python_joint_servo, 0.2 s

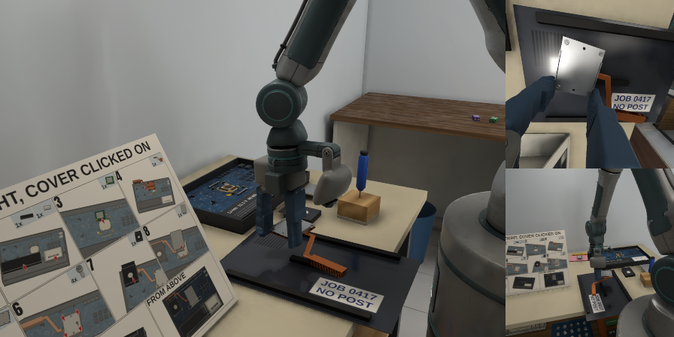R joints -22 27 127 5 31 -64, 396 156 59, -10 0 -99, -98 14 10, 54. Torso joints 161. Base. Camera 54 812 471, 51 -79 -35, -84 -54 -1
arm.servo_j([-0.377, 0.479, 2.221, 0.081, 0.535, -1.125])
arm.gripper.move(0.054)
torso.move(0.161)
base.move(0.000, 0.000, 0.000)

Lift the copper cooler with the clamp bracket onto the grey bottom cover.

arm.servo_j([-0.450, 0.461, 2.278, 0.105, 0.512, -1.219])
arm.gripper.move(0.049)
